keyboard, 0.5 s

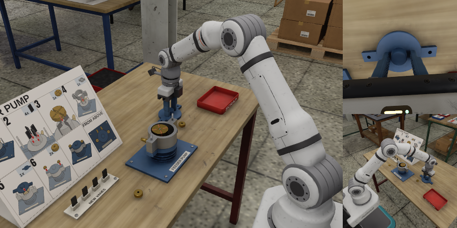R 0 703 1106, 0 100 0, 51 0 86, 40. Camera 725, 0 55 84, 100 0 0

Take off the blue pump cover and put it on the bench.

> r30 q3 z3
